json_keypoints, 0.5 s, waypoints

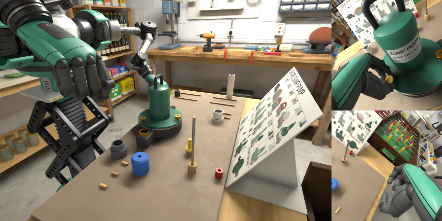R 535 -359 1124, 0 1 -100, 100 7 0, 14, tips 18 26 107, 17 68 108, 7 43 74, -10 41 66, -22 39 60. L 436 114 911, 8 -15 -99, -100 -2 -8, 15, tips 17 -30 124, 24 -61 126, 5 -59 124, -10 -40 61, -21 -40 55. Base. Camera 793 -582 1254, -38 82 -43, 91 41 -3
{"right": {"points": [535.6, -360.1, 1244.4, 518.3, -360.5, 1124.4, 552.3, -358.0, 1124.4], "thumb": [17.6, 26.4, 106.6], "index": [17.5, 67.7, 107.9], "middle": [6.5, 43.3, 74.5], "ring": [-10.0, 40.6, 65.9], "little": [-21.7, 38.7, 59.7]}, "left": {"points": [425.8, 132.3, 1029.1, 418.3, 113.9, 909.5, 452.9, 114.5, 912.3], "thumb": [17.0, -30.1, 123.9], "index": [24.4, -61.2, 125.5], "middle": [4.9, -58.5, 124.3], "ring": [-9.6, -40.1, 60.8], "little": [-21.1, -39.6, 55.2]}, "base": [0.0, 0.0, 0.000]}

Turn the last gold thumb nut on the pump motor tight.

{"right": {"points": [536.0, -360.4, 1244.5, 518.6, -360.8, 1124.5, 552.8, -358.5, 1124.4], "thumb": [17.6, 25.5, 107.6], "index": [17.6, 67.5, 107.9], "middle": [6.5, 43.3, 73.7], "ring": [-10.0, 40.4, 65.5], "little": [-21.5, 38.6, 59.7]}, "left": {"points": [429.9, 132.2, 1030.4, 426.0, 114.2, 911.4, 445.9, 109.8, 913.2], "thumb": [16.9, -61.9, 110.9], "index": [21.0, -42.8, 118.5], "middle": [5.0, -47.5, 118.7], "ring": [-9.5, -41.1, 57.2], "little": [-21.3, -40.9, 51.8]}, "base": [0.2, -0.5, 0.000]}
